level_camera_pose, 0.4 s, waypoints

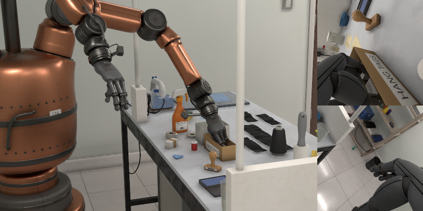R -126 354 1380, 0 100 0, 53 0 -85, 81, tips 13 -10 103, 18 89 104, 3 90 105, -11 90 102. L 198 629 1781, 24 97 7, -28 0 96, 22, tips 12 -15 104, 12 -64 105, 5 -37 58, -8 -35 51. Camera 656, -1 26 97, 100 3 0
R468588595500600500553500415081t500500500i500500500m500500500r500500500 L550657695524597507472500596022t500500500i500500500m500500500r500500500

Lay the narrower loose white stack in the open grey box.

R469588595500600500553500415081 L548646696523597510468498595023i501500500m500500504r500501504
